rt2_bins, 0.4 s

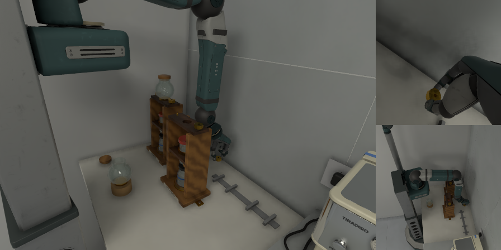R 518 -98 56, -6 5 -100, 96 -28 -7, 12, tips 16 28 124, 15 65 125, 6 44 64. Base. Camera -109 -530 540, 64 64 -41, 72 -69 4

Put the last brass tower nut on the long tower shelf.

0 125 127 198 128 129 126 255 128 128 128 128 128 128 128 128 128 128 128 128
